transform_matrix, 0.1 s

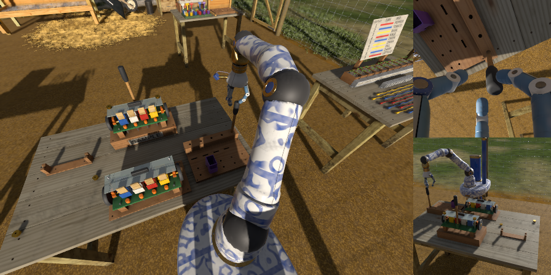R 550 -226 308, -1 1 -100, 54 -84 -1, 44, tips 0 -30 146, 26 15 146, -26 15 146. Base. Camera 12 123 784, 60 -23 -77, -36 -93 0
matrix: 0.845 0.536 -0.006 0.550 0.536 -0.844 0.013 -0.226 0.002 -0.014 -1.000 0.308; gripper: 0.044; thumb: 0.000 -0.030 0.146; index: 0.026 0.015 0.146; middle: -0.026 0.015 0.146
base: 0.000 0.000 0.000

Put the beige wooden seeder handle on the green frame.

matrix: 0.867 0.498 0.000 0.558 0.498 -0.867 0.000 -0.250 0.000 0.000 -1.000 0.310; thumb: 0.000 -0.030 0.147
